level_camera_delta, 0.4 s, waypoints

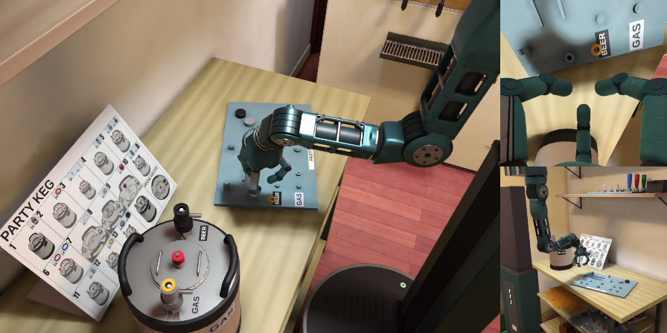R 28 804 687, 0 100 -1, 68 -1 -73, 32, tips 0 -24 136, 21 12 137, -21 12 137. Base. Camera 1705, 0 73 68, 100 0 0

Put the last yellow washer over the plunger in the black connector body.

R532559522501511500499t500500500i499500500m501500500 B500500500
